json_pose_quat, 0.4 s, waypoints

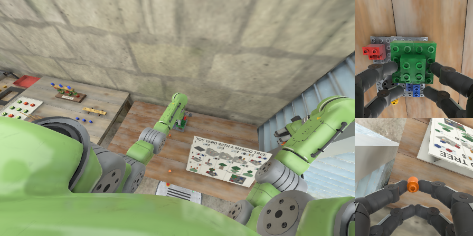R 455 -435 337, 0 0 -100, -36 93 0, 9, tips 18 -13 145, 18 12 146, -18 6 143, -18 -4 143. L 557 123 108, 0 0 -100, -99 10 0, 42, tips 19 28 146, 18 -30 146, -18 -21 145, -18 21 145. Base. Camera 100 16 900, 51 14 -85, 25 -97 0
{"right": {"position": [0.455, -0.435, 0.337], "rotation": [0.000, 0.184, -0.983, 0.000], "gripper": 0.009, "thumb": [0.018, -0.013, 0.145], "index": [0.018, 0.012, 0.146], "middle": [-0.018, 0.006, 0.143], "ring": [-0.018, -0.004, 0.143]}, "left": {"position": [0.557, 0.123, 0.108], "rotation": [0.001, -0.670, 0.743, 0.000], "gripper": 0.042, "thumb": [0.019, 0.028, 0.146], "index": [0.018, -0.030, 0.146], "middle": [-0.018, -0.021, 0.145], "ring": [-0.018, 0.021, 0.145]}, "base": [0.000, 0.000, 0.000]}

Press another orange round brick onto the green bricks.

{"right": {"position": [0.456, -0.435, 0.337], "rotation": [0.000, 0.184, -0.983, 0.001], "gripper": 0.000, "thumb": [0.018, 0.013, 0.131], "index": [0.018, -0.025, 0.123], "middle": [-0.018, -0.023, 0.125], "ring": [-0.018, 0.024, 0.124]}, "left": {"position": [0.535, 0.141, 0.136], "rotation": [0.001, -0.656, 0.755, 0.001], "gripper": 0.040, "thumb": [0.019, 0.027, 0.147], "index": [0.018, -0.028, 0.147], "middle": [-0.018, -0.026, 0.146], "ring": [-0.018, 0.027, 0.147]}}
